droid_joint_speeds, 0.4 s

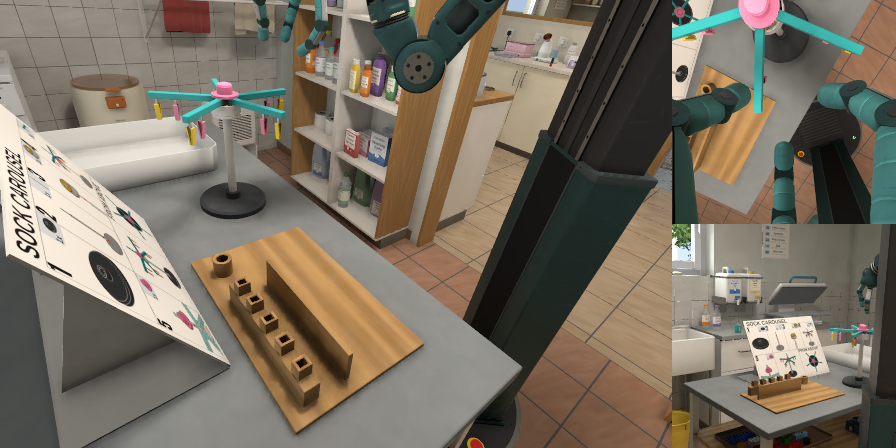R joints 10 24 133 31 -108 153, 500 -15 359, 29 -2 -96, -77 -60 -22, 61, tips 0 -39 153, 34 19 152, -34 19 152. Torso joints 838. Base. Camera 378 701 449, -1 -83 -56, -99 -5 9

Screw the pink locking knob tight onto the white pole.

[0.04, -0.04, 0.12, 0.09, -0.03, -0.01, 0.59, 0.000, 0.000, 0.000, 0.000, 0.000, 0.000, 0.000, 0.000, 0.000, 0.000, 0.000, 0.000, 0.000]
